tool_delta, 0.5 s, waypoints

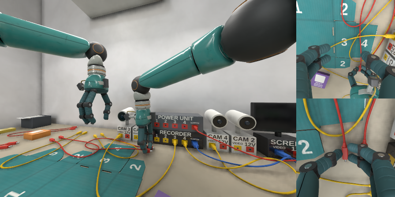R -8 185 373, 8 100 1, 28 -3 96, 8, tips 0 -14 145, 12 11 146, -12 11 146. L -174 67 348, 6 100 -6, 27 4 96, 57, tips 0 38 146, 12 -36 147, -12 -36 147. Base. Head 7 0. Camera 1061, 0 0 100, 100 0 0

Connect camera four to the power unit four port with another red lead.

R441470438500500500492t500521489i500485493m500485493 L429537504500500501501t500500500i500499500m500500500 B500500500
